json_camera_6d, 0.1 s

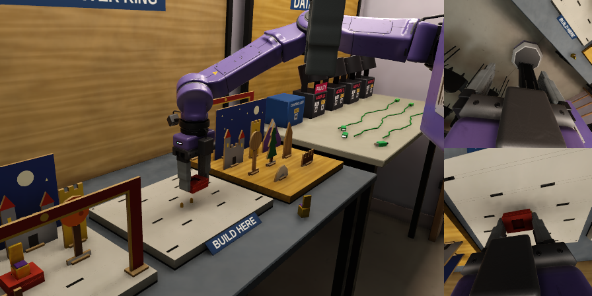R -66 79 912, -2 94 33, -63 24 -74, 55. L 108 -101 427, -4 94 33, 19 -32 93, 94. Base. Camera 1283, 4 -94 -33
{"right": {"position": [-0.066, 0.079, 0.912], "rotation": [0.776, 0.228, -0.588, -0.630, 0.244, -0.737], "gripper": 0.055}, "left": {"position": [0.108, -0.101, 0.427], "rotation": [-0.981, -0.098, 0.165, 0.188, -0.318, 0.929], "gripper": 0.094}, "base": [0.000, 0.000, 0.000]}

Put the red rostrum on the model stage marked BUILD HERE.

{"right": {"position": [-0.083, 0.100, 0.913], "rotation": [0.773, 0.240, -0.587, -0.633, 0.232, -0.738], "gripper": 0.049}, "left": {"position": [0.109, -0.101, 0.428], "rotation": [-0.981, -0.097, 0.165, 0.188, -0.318, 0.929], "gripper": 0.094}, "base": [0.000, 0.000, 0.000]}
